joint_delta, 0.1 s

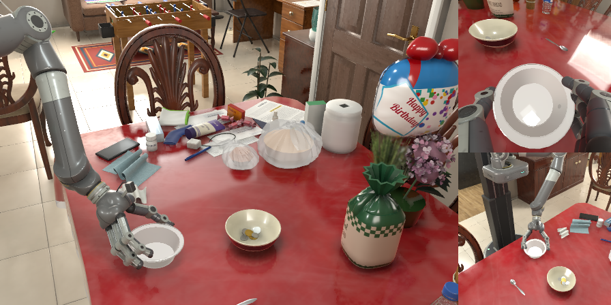R joints -47 85 -32 122 52 -37 150, 528 -130 48, 54 -59 -60, -71 -70 5, 143, tips 0 -85 176, 30 61 178, 0 81 178, -30 62 179. Torso joints 913. Camera 338 -1009 839, 37 78 -51, 91 -42 1

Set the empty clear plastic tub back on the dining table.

R501502501498500500499502t500498500i500502500m500502500r500502500
